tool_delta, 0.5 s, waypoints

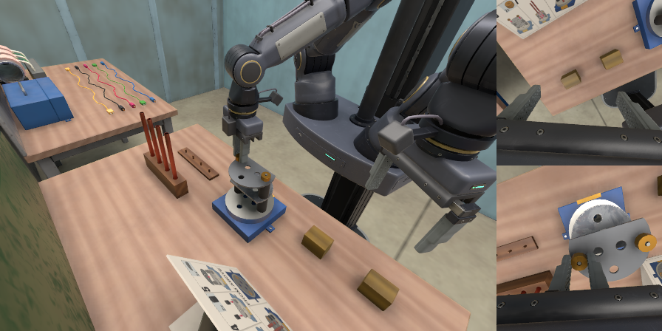R -1 368 485, 0 100 0, 52 0 -86, 22. L 244 271 232, -1 100 0, -19 0 98, 110. Base. Camera 552, 3 64 77, 100 -5 0

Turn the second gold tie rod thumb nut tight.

R500501501499500499512 L500500500 B500500500
